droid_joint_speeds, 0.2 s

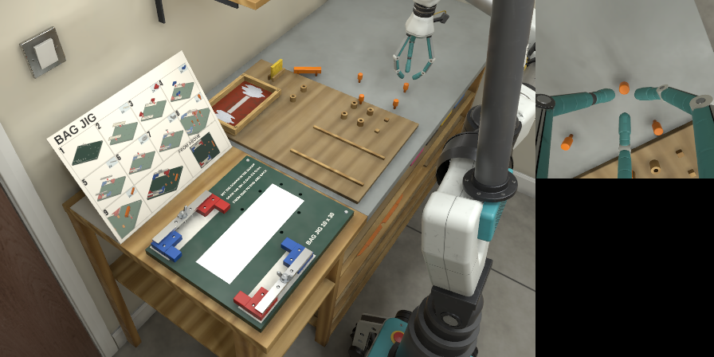R joints 100 103 -76 91 -89 102 54, 379 -622 74, 1 1 -100, -42 91 1, 29, tips 0 -21 200, 18 10 200, -18 10 199. Torso joints 195. Base. Camera 56 705 1004, 36 -57 -73, -85 -53 -1

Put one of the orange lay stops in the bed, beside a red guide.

[-0.01, 0.01, 0.00, 0.00, 0.00, -0.01, -0.01, 0.84, 0.000, 0.000, 0.000, 0.000, 0.000, 0.000, 0.000, 0.000, 0.000, 0.000, 0.000, 0.000, 0.00]
